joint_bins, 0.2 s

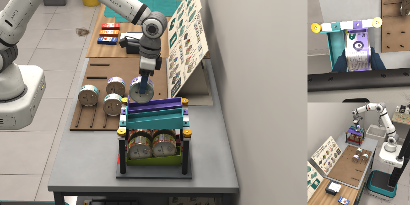R joints 14 31 89 -3 70 -13, 582 -140 280, -18 0 -98, 0 100 0, 43. Torso joints 610. Base. Camera 616 -1439 1044, 0 84 -54, 100 0 1

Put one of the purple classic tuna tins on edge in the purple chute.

128 131 128 128 125 128 85 128 128 128 128
